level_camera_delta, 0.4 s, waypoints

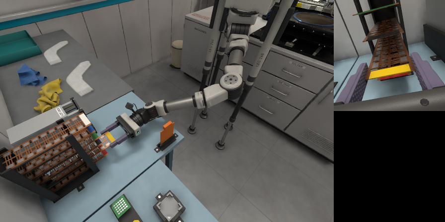R -232 565 355, -74 2 -67, -67 1 74, 66. Base. Camera 1519, 1 74 67, 100 -1 0

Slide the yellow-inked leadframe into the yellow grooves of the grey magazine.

R572497566500500500490 B500500500
